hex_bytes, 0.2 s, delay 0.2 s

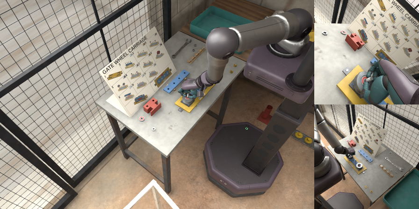R 105 1039 793, -1 100 0, -90 -1 43, 4, tips 18 33 106, 18 60 107, 6 43 74, -10 40 66, -21 39 59. Base. Camera 1883, -5 81 59, 100 6 0

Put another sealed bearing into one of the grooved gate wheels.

80180E807800800800E0480C7FB80C80180F7FA800800800800800800800800800800800800
